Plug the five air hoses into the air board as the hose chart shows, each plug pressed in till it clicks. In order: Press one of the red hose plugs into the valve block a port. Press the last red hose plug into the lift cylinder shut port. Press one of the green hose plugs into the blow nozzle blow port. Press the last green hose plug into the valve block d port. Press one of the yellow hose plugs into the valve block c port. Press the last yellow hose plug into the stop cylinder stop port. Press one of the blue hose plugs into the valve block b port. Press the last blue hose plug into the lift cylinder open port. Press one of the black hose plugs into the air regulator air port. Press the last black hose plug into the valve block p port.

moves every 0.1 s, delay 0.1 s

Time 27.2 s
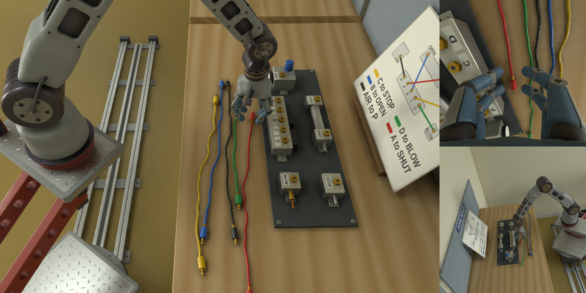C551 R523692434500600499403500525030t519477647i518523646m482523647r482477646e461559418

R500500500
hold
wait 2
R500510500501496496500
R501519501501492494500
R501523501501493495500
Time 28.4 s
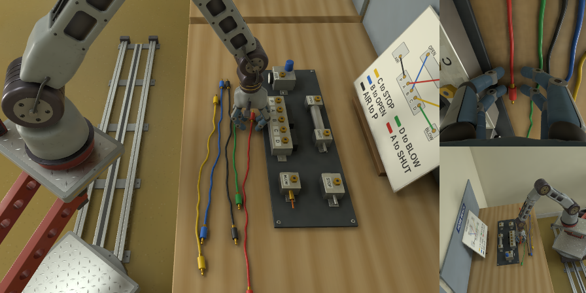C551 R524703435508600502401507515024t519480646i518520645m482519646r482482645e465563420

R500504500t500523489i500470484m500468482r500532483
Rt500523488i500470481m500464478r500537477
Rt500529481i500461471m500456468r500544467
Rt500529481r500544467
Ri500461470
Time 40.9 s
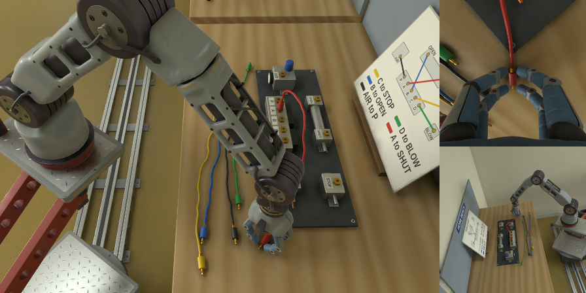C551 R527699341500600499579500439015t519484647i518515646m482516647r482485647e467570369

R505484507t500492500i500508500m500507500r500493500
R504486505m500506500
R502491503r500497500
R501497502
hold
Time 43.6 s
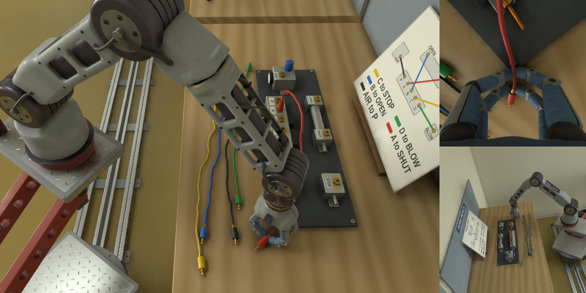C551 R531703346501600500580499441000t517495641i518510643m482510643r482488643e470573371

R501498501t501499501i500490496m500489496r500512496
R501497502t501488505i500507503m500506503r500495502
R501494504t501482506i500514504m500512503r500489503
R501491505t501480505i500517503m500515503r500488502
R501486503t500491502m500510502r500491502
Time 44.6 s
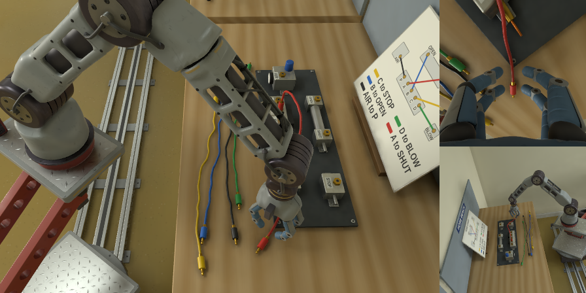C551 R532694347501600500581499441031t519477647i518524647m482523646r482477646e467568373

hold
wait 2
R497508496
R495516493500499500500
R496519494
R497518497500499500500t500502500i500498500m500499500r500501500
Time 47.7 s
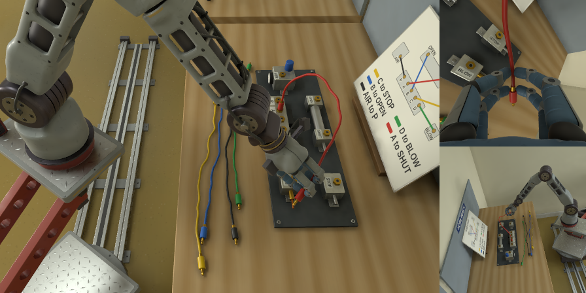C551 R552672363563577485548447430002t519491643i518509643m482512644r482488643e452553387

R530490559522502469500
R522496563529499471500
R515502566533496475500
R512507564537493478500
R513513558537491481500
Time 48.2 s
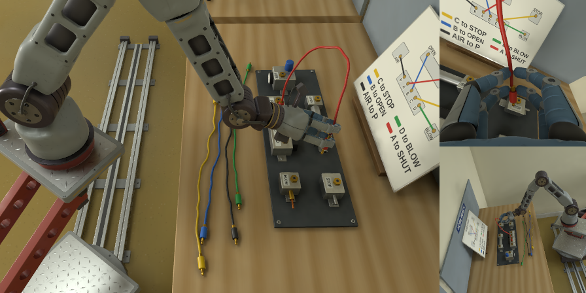C551 R568665396593535507521463409002t519491643i518509643m482512644r482488643e464560396

R515518543527492487500
R516520529516494492500
R511514514508496496500
hold
R501500499
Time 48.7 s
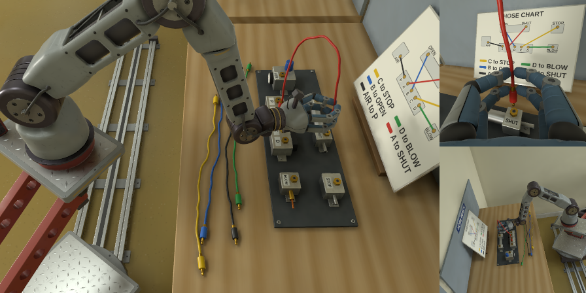C551 R575672418596507528528499404002t519491643i518509643m482512644r482488643e481579401

hold
hold
hold
R500509499499500499500
R501517498498500499500
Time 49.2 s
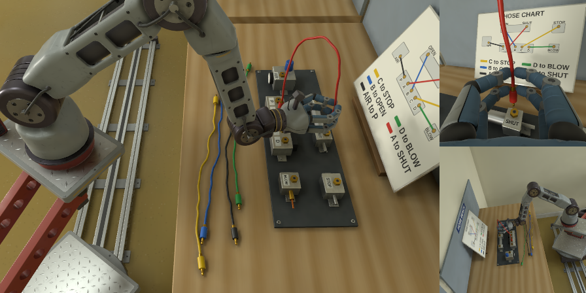C551 R575672418596507528528499404002t519491643i518509643m482512644r482488643e481579400

R503517499
R504510501
R503508502
R502507501
R500508500
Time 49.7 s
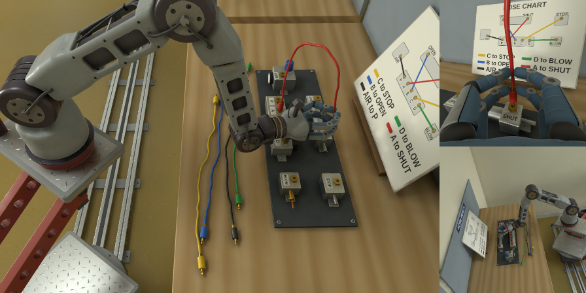C551 R577679418596507528528498404002t519491643i518509643m482512644r482488643e485585400

R499508499
R499507499500501500500
hold
R500504500
hold
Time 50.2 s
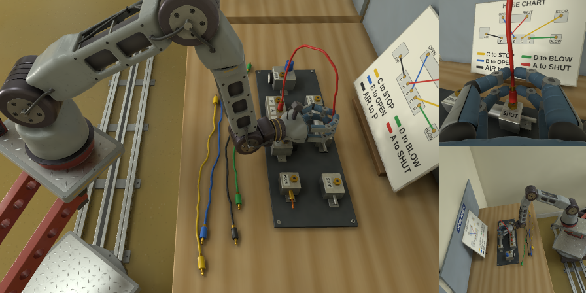C551 R576681417596506527527498404002t519491643i518509643m482512644r482488643e486587400

hold
R499506500
R498508500
R499511499
R499514499
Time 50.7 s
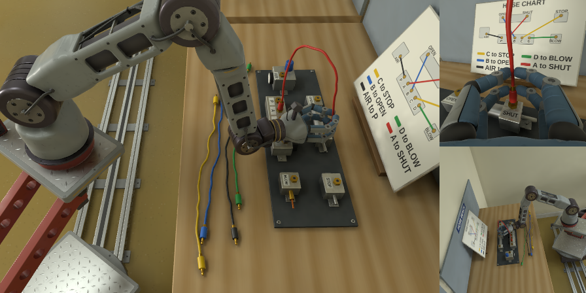C551 R576681417596505527527498404002t519491643i518509643m482512644r482488643e487588401

R499515500
R499516500
hold
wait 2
R500507500
R500502500
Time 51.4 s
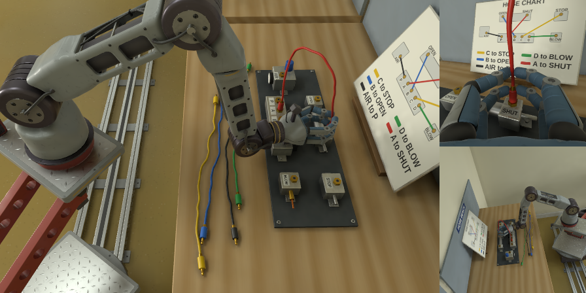C551 R576683417596505527527498404002t519491643i518509643m482512644r482488643e488590400

R500499500
R500497500
R500497500
hold
hold
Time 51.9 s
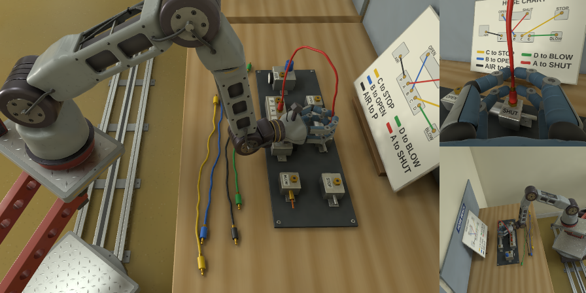C551 R576682417596507527527498404002t519491643i518509643m482512644r482488643e487588400

hold
R500498500t500526484i500462473m500458471r500541472
R499499500t500513494i500478489m500475487r500525488
Rt500496502i500501501m500498500r500502500
R496498500t500489504i500511504m500507503r500493503
R483494496497500503500t500488504i500513504m500508503r500492503
R470490492492501507500t500492503
R462489493480501511500t500495501i500507501m500506501r500494501
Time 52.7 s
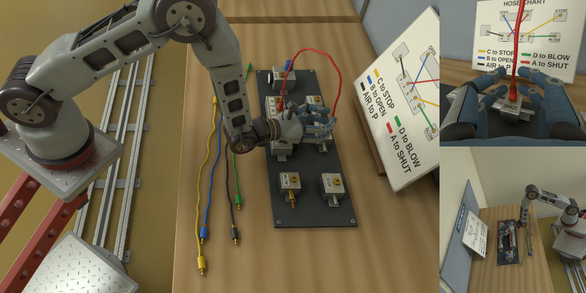C551 R571680416596510527527495404022t519480647i518519646m482519647r482481647e485585400

R460492496467498515500t500497500m500504500
R460494497461495516500r500498499
R460496497461492516500m500501499
R459498496462488517500
R459498494464485518500
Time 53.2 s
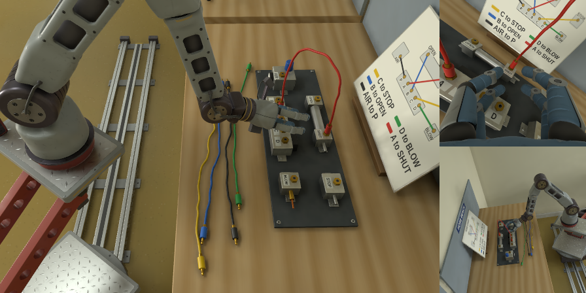C551 R549678413586548516542448425030t519477647i518523647m482523647r482477646e465561402

R459500488466483520500
R459501482468482521500
R463501472475484524500
R467502463481488526500
R472503455486491528500
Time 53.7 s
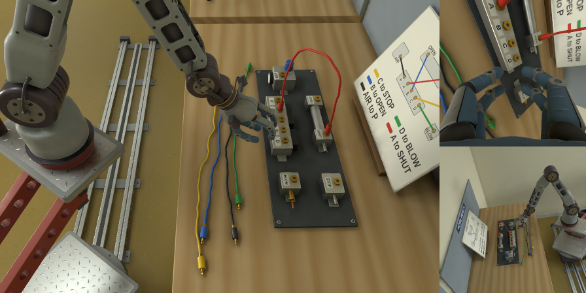C551 R526679403557582502580445477031t519477647i518523647m482523646r482477646e444547402

R476505452489491530500
R481510451494488530500
R484516455498484528500
R489521468500487521500
R495525482501493514500
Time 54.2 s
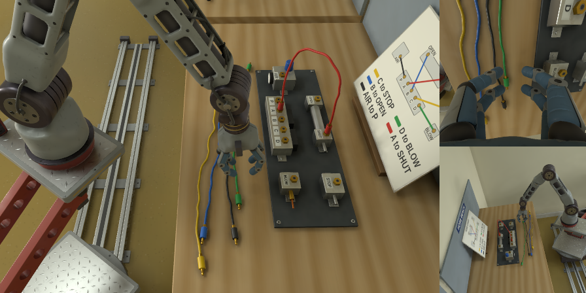C551 R513685379510600498599490505031t519477647i518523647m482523646r482477646e446548393

R498520492501498508500
hold
hold
hold
hold
R501508500t500502499i500498499m500499500r500501500
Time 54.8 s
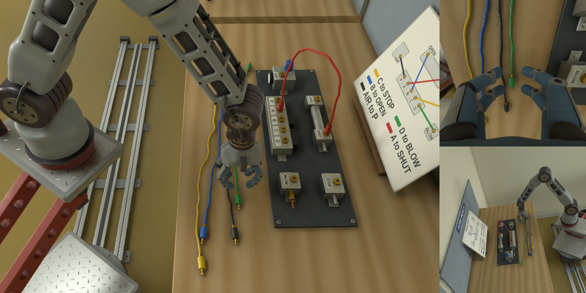C551 R512691376500600500600500508031t519477647i518523647m482523646r482477646e454554389

R502516500500501500500t500506498i500493498m500494499r500505499
R502519500500502500500t500502500i500498500m500499500r500501500
R500517500t500502500i500497500m500497500r500503500
R500514500t500509498i500487496m500487496r500513496
R501510500t499500500i500500501m500500501r500500501
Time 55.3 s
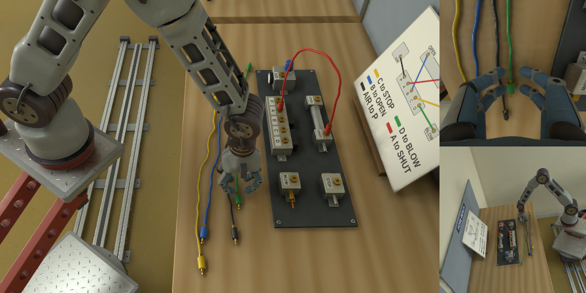C551 R512698376500600500600500507024t519480646i518520646m482520646r482480646e459558388

R503508500t500498501i500503501m500502501r500498501
R504507500t500497501i500505502m500504502r500496502
R503509500r500499501
R502510500i500498500m500498500r500499501
R501508500t500504500i500495500m500495500r500498500
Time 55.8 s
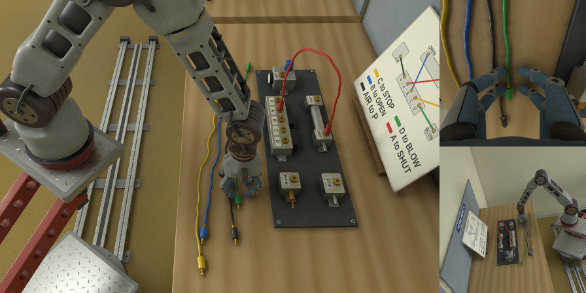C551 R513702376500600499600500506021t518482646i518518646m482518647r482480646e463560387

hold
Rm500495500
Rt500505500i500496500m500495500
Ri500496500m500495500
Rt500505500i500496500m500495500
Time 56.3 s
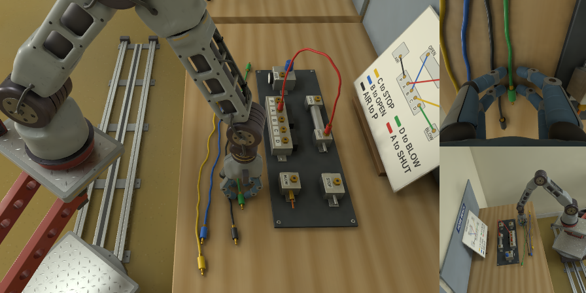C551 R514703376500600500600500507015t519483647i518514646m482513646r482479646e463561387

Rt500505500i500496500m500495500
Rt500505500i500496500m500495500
Rt500506500i500496500m500495500
Ri500495500m500501500
Rt500507499i500495500m500501500
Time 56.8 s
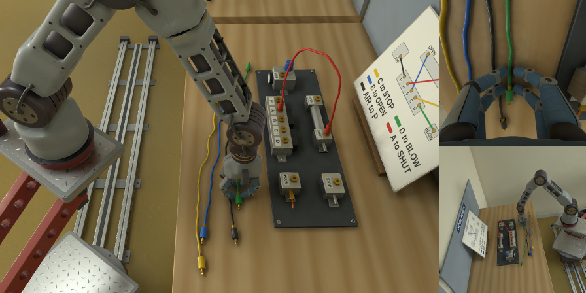C551 R513703376499600500600501507008t518484647i518508646m482508647r482478646e463561387

Rt500507499i500495500
Ri500495500
Rt500507499i500495500
Rt500508499
hold
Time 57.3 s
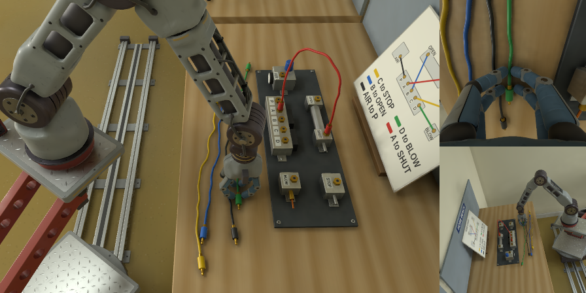C551 R513703376499600500600501507003t518485648i518504647m482509647r482478646e463561387

Rt500518491i500478487m500479489r500521492
Rt500532481i500460469m500461473r500540479
Rt500542470i500450450m500451456r500551464
Ri500451451m500453457
Rr500549465
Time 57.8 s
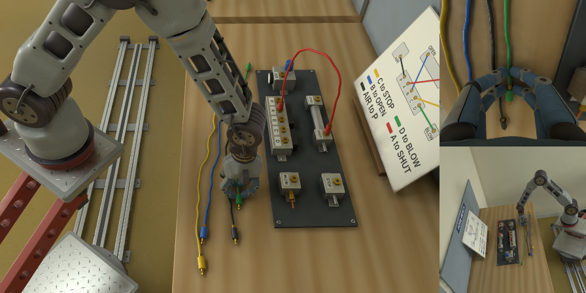C551 R513703376499600500600501507001t518486647i518503647m482506645r482481645e463561387

Ri500451452
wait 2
Rt500538476i500455459m500457464r500545470
Rt500522488i500475481m500476484r500530486
Rt500501498i500506497m500504499r500506499
Rt500493500i500518500m500516501r500497502
Rt500491501i500520501m500517502
Rt500490502i500518502m500516502r500496502
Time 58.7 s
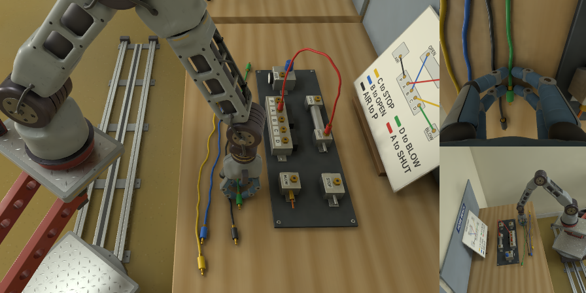C551 R513703376499600500600501507006t518486645i518508645m482510645r482481645e463561387

Rt500491501m500513501
Rt500492501i500508501m500510501r500496501
R499506500t500500501i500499500m500499500r500501500
R499507500t500510497i500487496m500484496r500512496
Rt500523492i500469487m500466487r500529487
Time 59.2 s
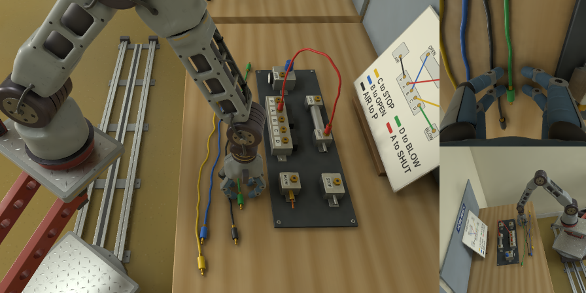C551 R514703376500600499600500506029t518478646i518522646m482525646r482480646e463561387

Rt500534482i500456473m500454472r500543472
Rt500531481i500461471m500457468r500542468
Rt500529482i500462471m500456468r500544468
hold
hold
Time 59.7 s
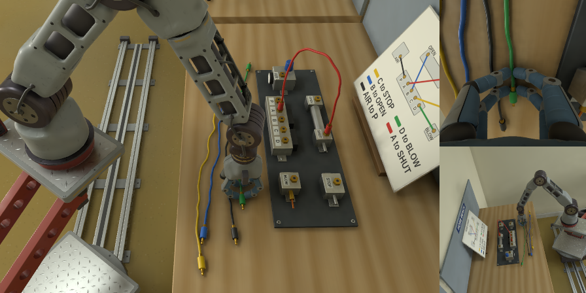C551 R514704376500600499600500507001t519491642i518508641m482513643r482488642e464561387

Ri500461471
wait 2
R501484501498503493500i500461470
R502465502497507485500
R504458502497513474500t500529481m500455467r500544467
R508465502499518466500
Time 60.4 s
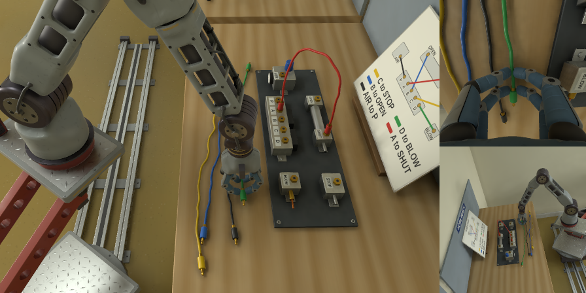C551 R514697376511599497599489502001t519491643i518508642m482513643r482488643e456555389

R510470503503518465500
R513475503506516467500
R517478504512516468500
R520480502521518468500i500460469
R521482501529518470500
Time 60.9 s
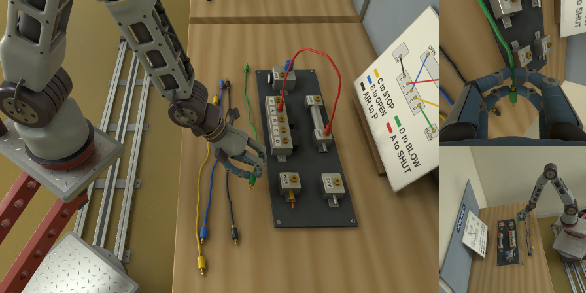C551 R522680378564576491571437469001t519491643i518508642m482513643r482488643e443547391

R521484501533516472500
R521487500536512474500
R521490498539508476500
R521493497541505478500
R521497497542502479500
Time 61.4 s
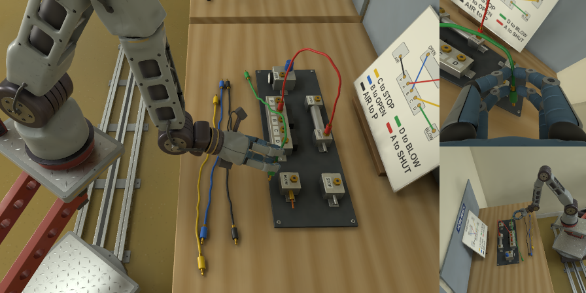C551 R534671378593537505524451416001t518491643i518508642m482513643r482488643e455556382

R522503498536499482500
R524510499528496486500
R519510501517496491500
R509505500507498496500
hold
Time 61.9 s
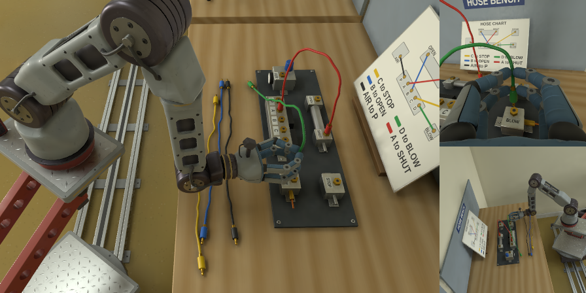C551 R546672378598503519519500402001t518491643i518508642m482513643r482488643e473576370

hold
hold
hold
R500509499499500501500
R501516499499500502500
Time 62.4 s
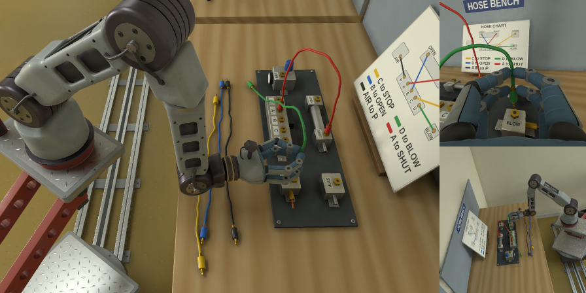C551 R546672378598501520520501402001t518491643i518508642m482513643r482488643e474577370

R503515499
R504510501
R503508501
R502508501
R501508500
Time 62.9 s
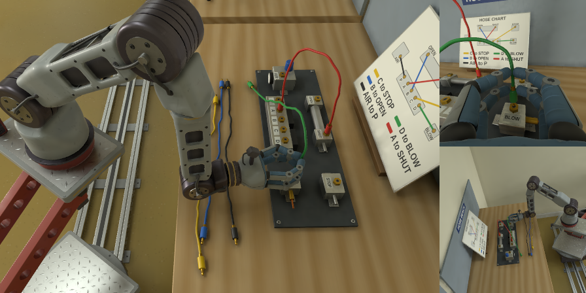C551 R548679378598503520520500402001t518491643i518508642m482513643r482488643e477583369

R501507500
R500507500
hold
hold
hold
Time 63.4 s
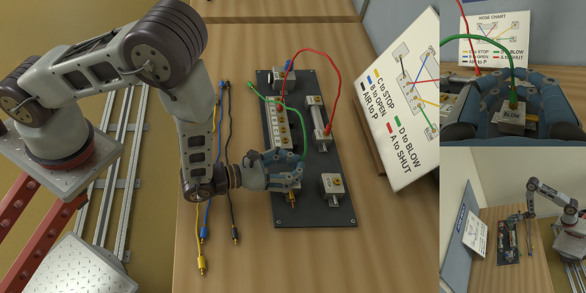C551 R548681378598503520520500402001t518491643i518508642m482513643r482488643e479585369

R499506500
R499509500
R499511500
R499513500
R500513500
R500512500
